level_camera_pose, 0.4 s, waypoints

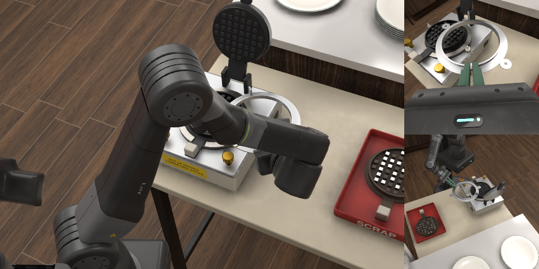R 55 1124 849, -18 57 80, 98 0 22, 5. Base. Camera 2047, -7 78 62, 100 9 0
R514781462482557580598500522005 B500500500

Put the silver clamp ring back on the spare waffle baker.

R494782475481557580597500523000 B499499500
